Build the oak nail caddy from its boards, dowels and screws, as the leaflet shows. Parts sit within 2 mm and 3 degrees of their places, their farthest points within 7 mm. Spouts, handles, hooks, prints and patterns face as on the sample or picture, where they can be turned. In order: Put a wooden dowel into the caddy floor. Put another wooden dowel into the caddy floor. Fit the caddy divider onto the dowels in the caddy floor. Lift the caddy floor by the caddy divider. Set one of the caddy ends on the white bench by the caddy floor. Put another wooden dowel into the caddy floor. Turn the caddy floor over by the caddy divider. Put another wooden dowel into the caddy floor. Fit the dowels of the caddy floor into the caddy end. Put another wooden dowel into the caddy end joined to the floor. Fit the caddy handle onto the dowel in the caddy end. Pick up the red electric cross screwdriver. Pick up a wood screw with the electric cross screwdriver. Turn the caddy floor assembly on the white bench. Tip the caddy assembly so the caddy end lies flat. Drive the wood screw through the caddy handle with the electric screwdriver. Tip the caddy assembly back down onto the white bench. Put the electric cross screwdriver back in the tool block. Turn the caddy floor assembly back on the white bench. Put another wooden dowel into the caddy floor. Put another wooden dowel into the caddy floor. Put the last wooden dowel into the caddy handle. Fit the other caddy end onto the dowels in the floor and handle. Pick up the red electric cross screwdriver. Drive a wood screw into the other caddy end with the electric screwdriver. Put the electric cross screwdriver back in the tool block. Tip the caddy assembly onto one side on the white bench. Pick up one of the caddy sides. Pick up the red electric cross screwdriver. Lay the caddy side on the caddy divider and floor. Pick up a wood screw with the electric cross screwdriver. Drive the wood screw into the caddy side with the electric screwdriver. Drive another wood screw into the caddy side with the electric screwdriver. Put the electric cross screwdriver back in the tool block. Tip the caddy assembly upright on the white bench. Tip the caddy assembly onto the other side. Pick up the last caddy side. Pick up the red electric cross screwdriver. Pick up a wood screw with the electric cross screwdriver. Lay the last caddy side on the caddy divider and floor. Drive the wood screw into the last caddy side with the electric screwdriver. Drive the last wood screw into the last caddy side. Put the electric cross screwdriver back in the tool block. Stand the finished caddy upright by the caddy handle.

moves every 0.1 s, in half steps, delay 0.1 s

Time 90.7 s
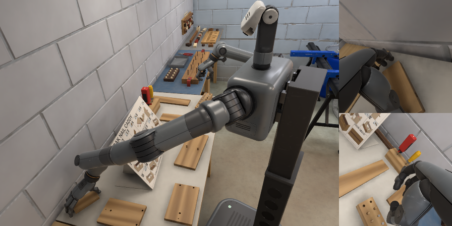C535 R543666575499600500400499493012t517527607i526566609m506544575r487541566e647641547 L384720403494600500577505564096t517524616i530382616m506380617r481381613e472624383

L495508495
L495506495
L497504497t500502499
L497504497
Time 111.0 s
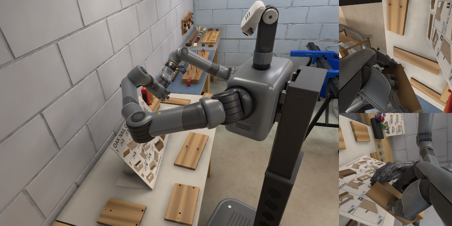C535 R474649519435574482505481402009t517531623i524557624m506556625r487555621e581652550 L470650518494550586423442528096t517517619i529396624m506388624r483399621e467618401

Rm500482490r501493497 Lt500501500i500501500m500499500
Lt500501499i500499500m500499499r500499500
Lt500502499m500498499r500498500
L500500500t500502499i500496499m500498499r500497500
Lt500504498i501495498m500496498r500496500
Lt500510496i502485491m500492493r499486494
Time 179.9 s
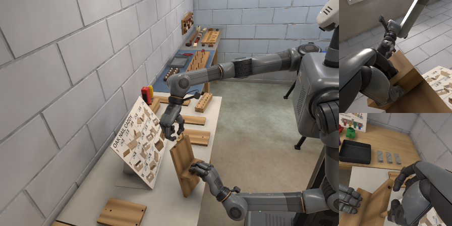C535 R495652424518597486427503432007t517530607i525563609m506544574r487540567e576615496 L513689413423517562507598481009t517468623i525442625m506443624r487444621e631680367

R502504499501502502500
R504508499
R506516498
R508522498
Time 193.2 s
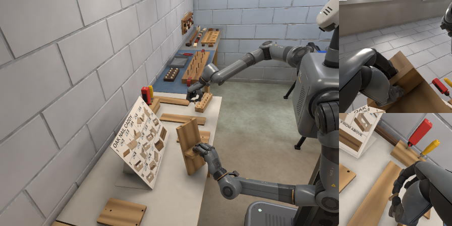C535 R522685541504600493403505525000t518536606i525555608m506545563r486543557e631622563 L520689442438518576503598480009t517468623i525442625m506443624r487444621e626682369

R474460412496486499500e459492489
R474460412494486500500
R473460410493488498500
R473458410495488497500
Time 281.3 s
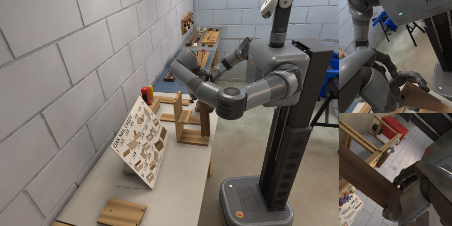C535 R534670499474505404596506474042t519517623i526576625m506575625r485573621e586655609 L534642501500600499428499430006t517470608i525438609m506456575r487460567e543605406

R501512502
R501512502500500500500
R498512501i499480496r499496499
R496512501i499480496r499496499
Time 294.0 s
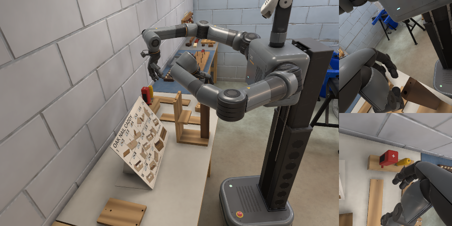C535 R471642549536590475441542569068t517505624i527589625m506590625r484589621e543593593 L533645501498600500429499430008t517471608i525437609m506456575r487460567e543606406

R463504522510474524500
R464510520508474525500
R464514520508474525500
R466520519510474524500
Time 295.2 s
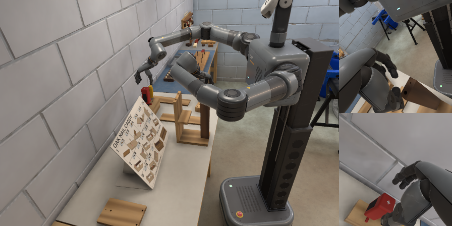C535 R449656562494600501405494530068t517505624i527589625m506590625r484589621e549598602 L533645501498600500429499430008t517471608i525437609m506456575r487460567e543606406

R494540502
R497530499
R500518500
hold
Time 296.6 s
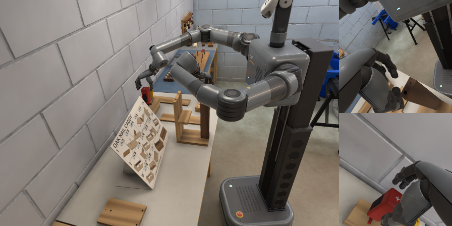C535 R448667563491600502405490529068t517505624i527589625m506590625r484589621e549602603 L533645501498600500429499430008t517471608i525437609m506456575r487460567e543606406

R500540500
R496540501
R496536501
R498534501
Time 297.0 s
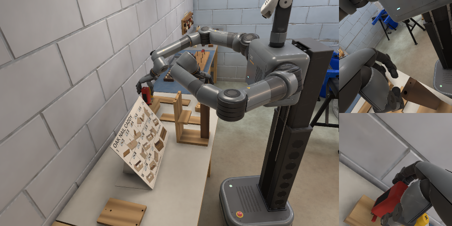C535 R448675563490600502405490529068t517505624i527589625m506590625r484589621e548605602 L533645501498600500429499430008t517471608i525437609m506456575r487460567e543606406

R498526501501500502500
R498520501
R500512500
R500506500
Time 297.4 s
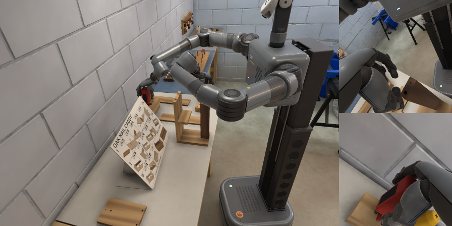C535 R447681563490599502405490529068t517505624i527589625m506590625r484589621e547608601 L533645501498600500429499430008t517471608i525437609m506456575r487460567e543606406

hold
hold
hold
Rt500505500i500496500m500495500r500495500
hold
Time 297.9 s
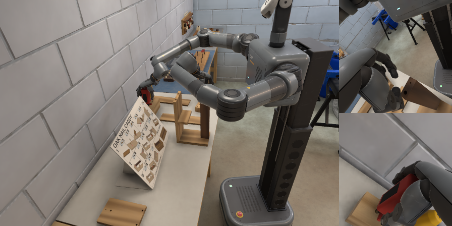C535 R447682563490599502405490529066t517505624i527588625m506589625r484588621e547608601 L533645501498600500429499430008t517471608i525437609m506456575r487460567e543606406

Rm500495500r500495500
Rt500504500i500496500m500495500r500495500
Rt500504500i500496500m500495500r500495500
Rt500504500i500501500m500495500r500495500
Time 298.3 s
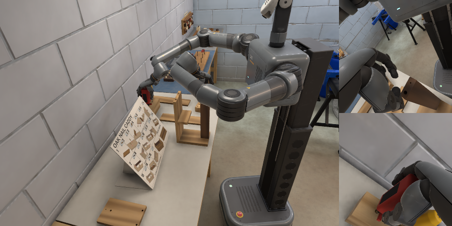C535 R447682563490599502405490529055t517511624i527583625m506582625r484582621e547608601 L533645501498600500429499430008t517471608i525437609m506456575r487460567e543606406

Rt500504500i500502500m500495500r500495500
Rt500504500m500495500r500495500
Rt500504500m500495500r500495500
Rt500504500m500495500r500495500
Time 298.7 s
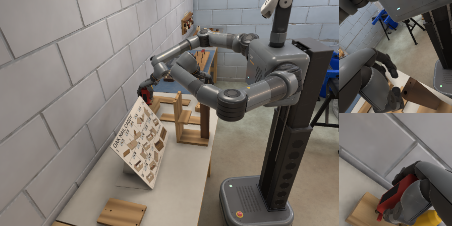C535 R447682563490599502405490529048t517516624i527585625m506576625r485576621e547608601 L533645501498600500429499430008t517471608i525437609m506456575r487460567e543606406

Rt500504500m500495500r500495500
Rt500504500m500500499r500495500
Rt500500499m500499500r500501500
Rt501520496i499489499m500494498
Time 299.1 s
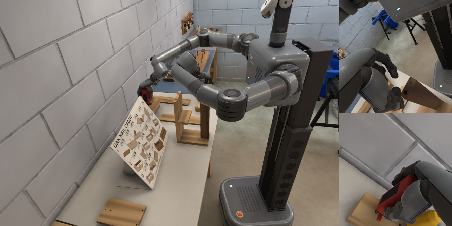C535 R447682563490599502405490529045t517518624i527585625m506575625r485571621e547608601 L533645501498600500429499430008t517471608i525437609m506456575r487460567e543606406

Rt503538487i498477497m500487496
Rt506550477i498470493m500482493
Ri499480495m500481493
Rt508551475i498478494m500476492r500497500
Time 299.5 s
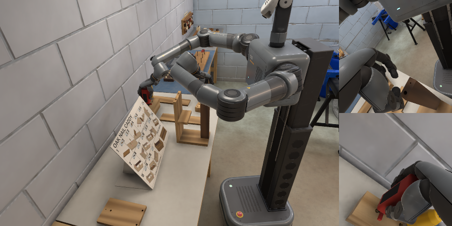C535 R447682563490600502405490529035t516522623i526574624m506574625r485574621e547608601 L533645501498600500429499430008t517471608i525437609m506456575r487460567e543606406

Rt508550475r500496500
hold
Rr501492498
hold
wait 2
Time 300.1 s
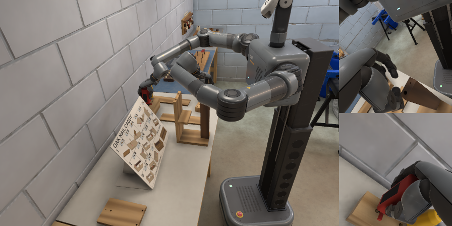C535 R447682563491600502405490529035t516522623i526574624m506574625r485571621e547608600 L533645501498600500429499430008t517471608i525437609m506456575r487460567e543606406

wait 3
Rt509551473
hold
hold
R500496500
R498492501
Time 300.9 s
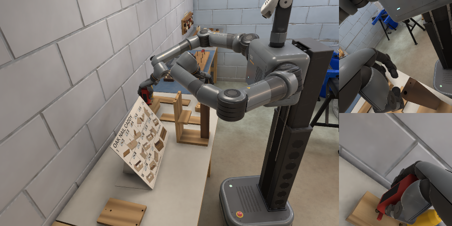C535 R447682563491600502405491529035t517522623i526574624m506574625r485570621e547608600 L533645501498600500429499430008t517471608i525437609m506456575r487460567e543606406

R498484501
R500474500
R502464499
R499454498
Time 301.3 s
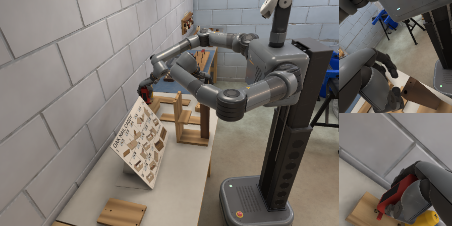C535 R447679563491600502405490529035t517522623i526574624m506574625r485570621e547607601 L532645501499600500429499430008t517471608i525437609m506456575r487460567e543606406

R499446498
R500442500
R500438500
R500434500
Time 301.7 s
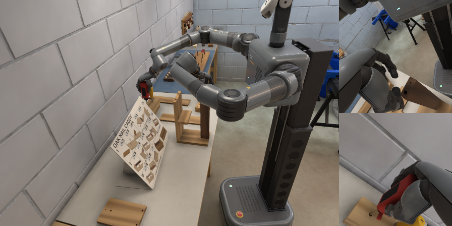C535 R447667563490600502405490529035t517522623i526574624m506574625r485570621e549602603 L533645501498600500429499430008t517471608i525437609m506456575r487460567e543606406

R500426500
R501416497
R502408499
R502400499
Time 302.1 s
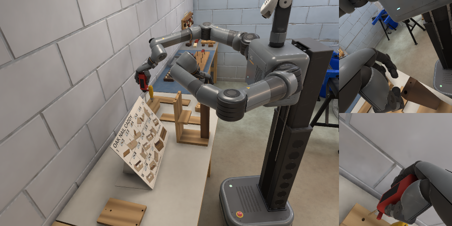C535 R447650563490599502405490529035t517522623i526574624m506574625r485570621e551596603 L533645501498600500429499430008t517471608i525437609m506456575r487460567e543606406

R500396500
R500394500
R502396499
R502396499
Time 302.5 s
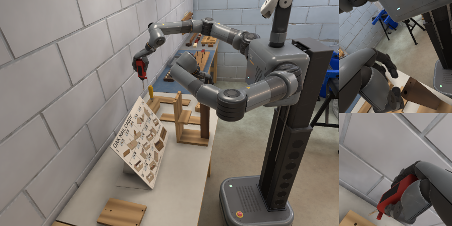C535 R447628563490599502405490529035t517522623i526574624m506574625r485570621e551589602 L533645501498600500429499430008t517471608i525437609m506456575r487460567e543606406

R499402498t507550474m500476491
R499410498
R502430499
R502454499
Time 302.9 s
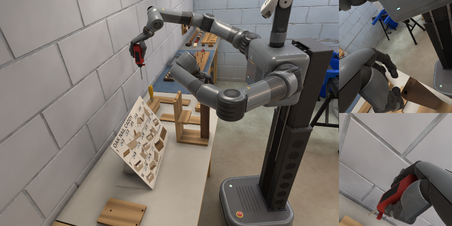C535 R447608563490599502405490528035t518522623i526574624m506574625r485570621e550584599 L533645501498600500429499430008t517471608i525437609m506456575r487460567e543606406

R500474500
R500490500
hold
hold
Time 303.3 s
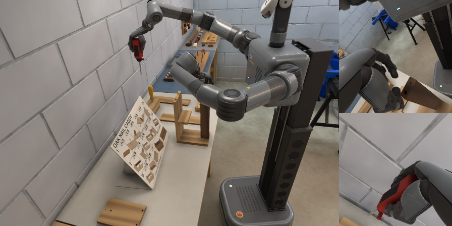C535 R447604563490599502405490528035t518522623i526574624m506574625r485570621e550583598 L533645501498600500429499430008t517471608i525437609m506456575r487460567e543606406

hold
hold
R501496497
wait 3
B499500495
B495500482
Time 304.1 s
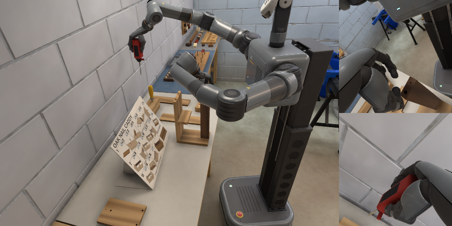C535 R447604563490599502405490529035t518522623i526574624m506574625r485570621e550583598 L533645501498600500429499430008t517471608i525437609m506456575r487460567e543606406

R505496503 B489500463
L506498504 B484501445
R512494510t506550474i499479494 B482501435
R511494511 L510496509 B482501435
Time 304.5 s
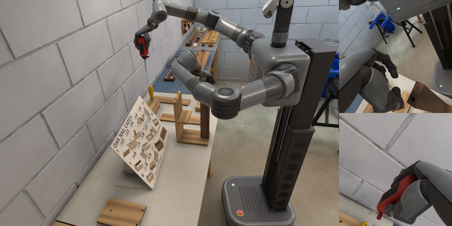C535 R456604577490599504407490537035t518522623i526574624m506574625r485570621e563583604 L536646508499600501423499436008t517471608i525437609m506456575r487460567e540606413

B485501444
B489501459
R493498488 L494502490 B494500480
hold
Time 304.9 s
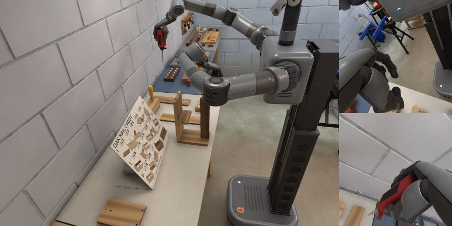C535 R481604607490599504415489552035t517522623i526574624m506574625r485570621e588583613 L548645525498600500413498450008t517471608i525437609m506456575r487460567e533606429

R492498491
hold
hold
R506496501
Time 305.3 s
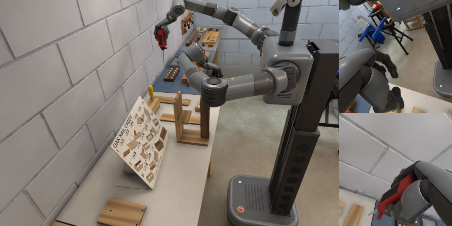C535 R480604606491599505415490552035t517522623i526574624m506574625r485570621e589583613 L547646524499600500413499451008t517471608i525437609m506456575r487460567e533606430

hold
hold
L498500497
hold
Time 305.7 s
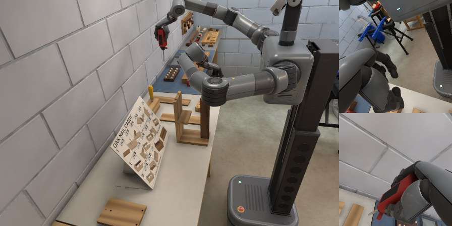C535 R481604606491599505415489552035t517522623i526574624m506574625r485570621e589583613 L548645524498600500413499450008t517471608i525437609m506456575r487460567e533606429

hold
R507500500500502500500
R516506499500506500500
R531520500500516500500
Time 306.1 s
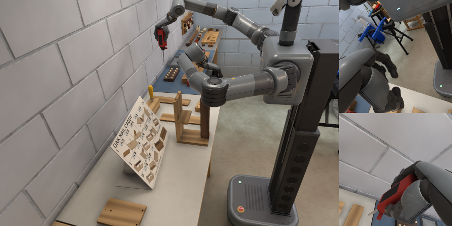C535 R481604606491599505416490553035t517522623i526574624m506574625r485570621e590583614 L547645524499600500413499450008t517471608i525437609m506456575r487460567e533606429

R547532499500524500500
R560542497500530500500
R569550497499534498500t505550475i499479495r500494499
R573552496499536498500
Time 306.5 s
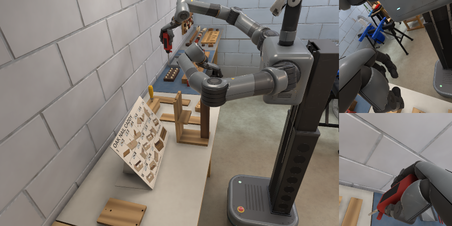C535 R492613606492599506428490568035t517522623i526574624m506574625r485570621e597584618 L547645524499600500413499451008t517471608i525437609m506456575r487460567e533606429

R574552498499538498500
R574554498499538498500
R573554496499538498500
R573554496499538498500
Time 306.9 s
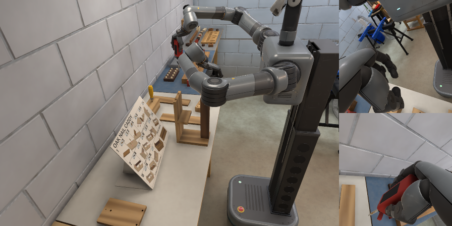C535 R508625605493600507450490586035t516522623i526574624m506574625r485571621e604585621 L547645524499600500413499451008t517471608i525437609m506456575r487460567e533606429

R573554499501538497500
R573554499501538497500
R574554498499538498500
R573554496498538497500
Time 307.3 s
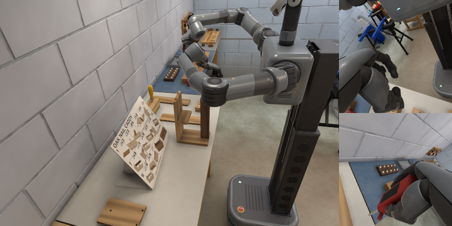C535 R524638605496600508476491597035t516522623i526574624m506574625r485571621e608587623 L547645524499600500413499451008t517471608i525437609m506456575r487460567e533606429

R573554499498538497500
R573554499499538498500t508550474i499480495m500475490r500493498
R574554498499538498500
R569554497499536498500
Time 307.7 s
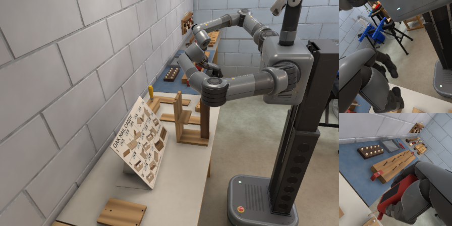C535 R538649605498600508501492600035t516522623i526574624m506574625r485571621e611589625 L547645524499600500413499451008t517471608i525437609m506456575r487460567e533606429

R562552496499532498500
R547550499499524498500
R532546499501516497500e499508503
R516542499501510497500e491508501
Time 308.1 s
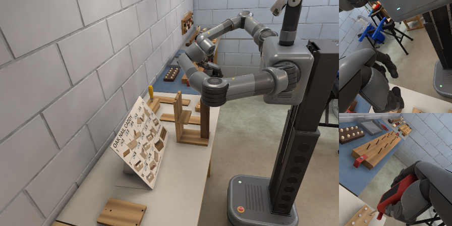C535 R552662605501600507525493596035t517522623i526574624m506574625r485570621e613593626 L547645524498600500413499451008t517471608i525437609m506456575r487460567e533606429

R504534500e491510501
R501526497e490508499 L502500499
R501514497
R500504500
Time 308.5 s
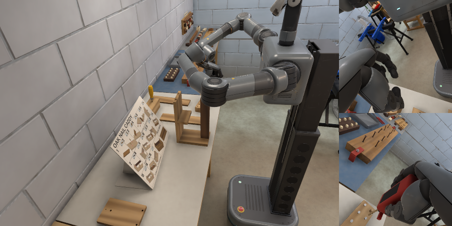C535 R553669604502600507528493596035t517522623i526574624m506574625r485570621e611595626 L547645524498600500413499451008t517471608i525437609m506456575r487460567e533606429

hold
R502498499
hold
hold
hold
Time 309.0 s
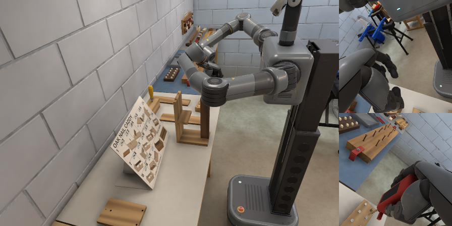C535 R553670604502600507528493596035t517522623i526574624m506574625r485570621e611595626 L547645524498600500413499451008t517471608i525437609m506456575r487460567e533606429

R501498497498498501500i500480495r499494498
Ri500480495r499494498
R502498496498498501500i500480495r499494498
R501498494i500480495r499494499
R500498496498500501500i500480495r499494499
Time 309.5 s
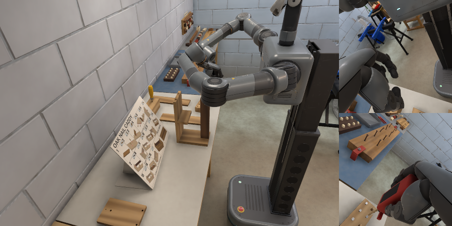C535 R553670604501600506527494596035t517522623i526574624m506574625r485570621e612595626 L548645524498600500413499451008t517471608i525437609m506456575r487460567e533606429

R501498497i500480495r499494499
Ri500480495r499494498
Ri500480495r499494498
Ri500480495r499494498
Ri500480495r499494499
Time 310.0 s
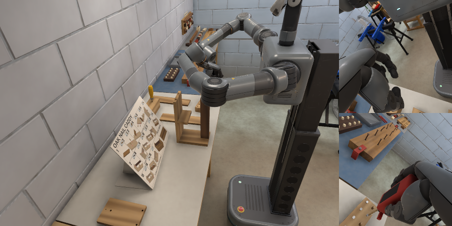C535 R553670603500600505527495596035t517522623i526574624m506574625r485570621e612595626 L548645524498600500413499451008t517471608i525437609m506456575r487460567e533606429

R500498500i500480495r499494499
R500500500501500502500i500480495r499494499
R500504500i500480495r499494498
R502506499i500480495r499494498
R502508499502500499500i500480495r499494498
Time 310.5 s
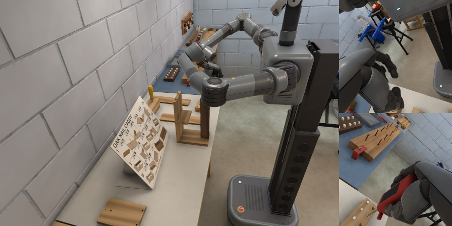C535 R553672604500600506527495596035t517522623i526574624m506574625r485570621e612595626 L548645524498600500413499451008t517471608i525437609m506456575r487460567e533606429

R500508500i500480495r499494499
R500506500i500480495r499494499
Ri500480495r499494499
R502502499i500480495r499494498
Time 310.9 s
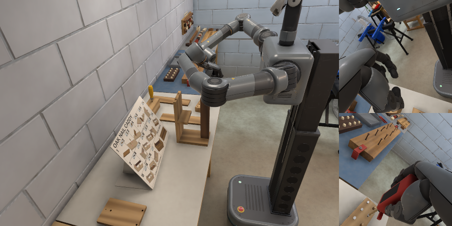C535 R553673604500600506527494596035t517522623i526574624m506574625r485570621e611596626 L548645524498600500413499451008t517471608i525437609m506456575r487460567e533606429

Ri500480495r499494498
R500496500i500480495r499494498
R500488500i500480495r499494499
R500476500i500480495r499495499
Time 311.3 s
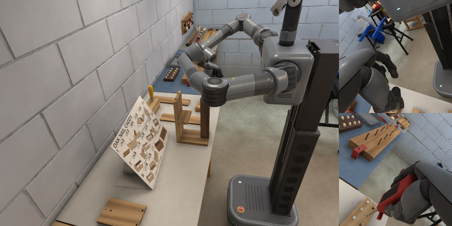C535 R553672604500600506527494596035t517522623i526574624m506574625r485570621e611595626 L547645524498600500413499451008t517471608i525437609m506456575r487460567e533606429

R500466500i500480495r499495499
R502458499i500480495r499494498
R502454499i500480495r499494498
R499462498i500480495r499494498
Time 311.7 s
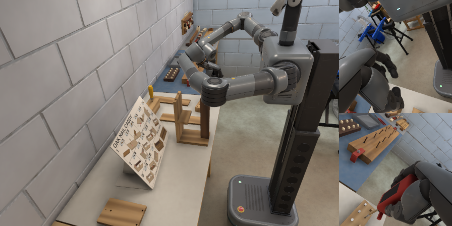C535 R553664604500600506527494596035t517522623i526574624m506574625r485570621e614593626 L548645524498600500413499451008t517471608i525437609m506456575r487460567e533606429

R500472500i500480495r499495499
R500484500i500480495r499495499
Ri500480495r499495499
Ri500480495r499494499
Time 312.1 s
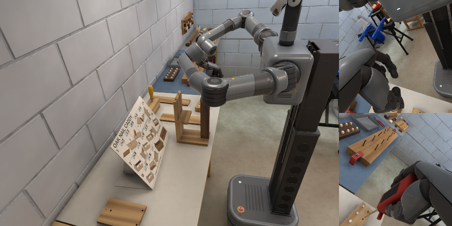C535 R553660604500600506527494596035t517522623i526574624m506574625r485570621e615592626 L548645524498600500413499451008t517471608i525437609m506456575r487460567e533606429

Ri500480495r499494499
Ri500480495r499494499
Ri500480495r499494498 Lt500501502i500498503m500500502
Ri500480495r499494498 Lt499509510i501487512m500498516r500501508
Ri500480495r499494498 Lt499525516i502471516m500486536r500494531
Ri500480495r499494499 Lt500532513i503466511m500455545r498464552
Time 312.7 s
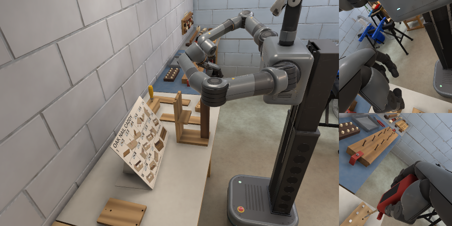C535 R553660604500600506527494596035t517522623i526574624m506574625r485570621e615592626 L548645524498600500413499451025t516480618i526423622m506455592r487461578e533606429

Ri500480495r499495499 Lt501531504i502474502m500441532r495436544
Ri500480495r499495499 Lt501519499i501486498m500457514r495440522
Ri500480495r499494498 Lt500511498i501494498m500476501r497471503
Ri500480495r499494498 Lm500490500r499487498
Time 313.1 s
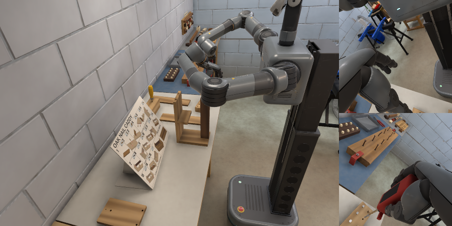C535 R553660604500600506527494596035t517522623i526574624m506574625r485570621e614592626 L548645524498600500413499451094t517510623i529398625m506401625r483400622e533606429

Ri500480495m500475489r499494498
Ri500480495r499495499 Lm500497500
Ri500480495r499495499
Ri500480495r499495499
Ri500480495r499495499
Ri500480495r499495499
Ri500480495r499494499
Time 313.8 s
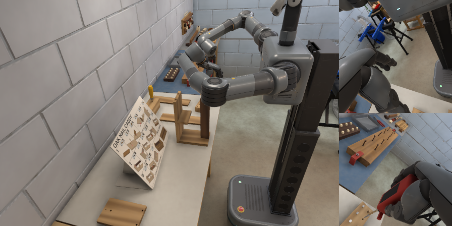C535 R553660604500600506527494596035t517522623i526574624m506574625r485570621e614592626 L548645524498600500413499451096t517513622i529395624m506393625r482393621e533606429

Ri500480495r499494499
Ri500480495r499494499
Ri500480495r499494498
Ri500480495r499494498
Ri500480495r499494498
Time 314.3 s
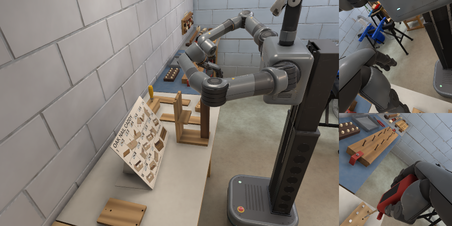C535 R553660604500600506527494596035t517522623i526574624m506574625r485570621e614592626 L548645524498600500413499451096t517513622i529395624m506393625r482393621e533606429

Ri500480495r499495499
Ri500480495r499495499
Ri500480495r499495499
Ri500480495r499494499
